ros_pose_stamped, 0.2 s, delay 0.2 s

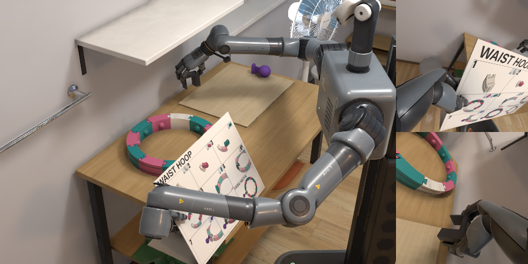R 562 -539 141, 19 -36 -91, 88 47 0, 59, tips 17 9 124, 27 85 125, 6 85 124, -15 78 121. L 581 301 148, -67 -55 -50, -74 44 51, 0, tips 17 -39 124, 24 -52 126, 6 -53 124, -13 -54 121. Camera 510 1409 1205, 1 -82 -57, -100 0 -2
right_pose: {position: {x: 0.5620, y: -0.5388, z: 0.1411}, orientation: {x: 0.502, y: 0.839, z: -0.109, w: 0.181}}
right_gripper: {position: 0.0590}
right_thumb: {thumb_x: 0.0169, thumb_y: 0.0093, thumb_z: 0.1238}
right_index: {index_x: 0.0270, index_y: 0.0847, index_z: 0.1246}
right_middle: {middle_x: 0.0056, middle_y: 0.0850, middle_z: 0.1244}
right_ring: {ring_x: -0.0154, ring_y: 0.0784, ring_z: 0.1210}
left_pose: {position: {x: 0.5808, y: 0.3010, z: 0.1483}, orientation: {x: 0.530, y: -0.685, z: 0.015, w: 0.500}}
left_gripper: {position: 0.0000}
left_thumb: {thumb_x: 0.0171, thumb_y: -0.0394, thumb_z: 0.1238}
left_index: {index_x: 0.0239, index_y: -0.0524, index_z: 0.1255}
left_middle: {middle_x: 0.0056, middle_y: -0.0533, middle_z: 0.1242}
left_ring: {ring_x: -0.0132, ring_y: -0.0541, ring_z: 0.1210}

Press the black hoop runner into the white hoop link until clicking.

right_pose: {position: {x: 0.5793, y: -0.4856, z: 0.1377}, orientation: {x: 0.368, y: 0.899, z: -0.087, w: 0.220}}
right_gripper: {position: 0.0444}
right_thumb: {thumb_x: 0.0201, thumb_y: 0.0426, thumb_z: 0.1177}
right_index: {index_x: 0.0250, index_y: 0.0638, index_z: 0.1218}
right_middle: {middle_x: 0.0056, middle_y: 0.0720, middle_z: 0.1224}
right_ring: {ring_x: -0.0156, ring_y: 0.0785, ring_z: 0.1209}
left_pose: {position: {x: 0.5806, y: 0.3009, z: 0.1487}, orientation: {x: 0.530, y: -0.684, z: 0.015, w: 0.500}}
left_thumb: {thumb_x: 0.0242, thumb_y: -0.0714, thumb_z: 0.1078}
left_index: {index_x: 0.0219, index_y: -0.0320, index_z: 0.1164}
left_middle: {middle_x: 0.0056, middle_y: -0.0453, middle_z: 0.1202}
left_ring: {ring_x: -0.0142, ring_y: -0.0509, ring_z: 0.1197}
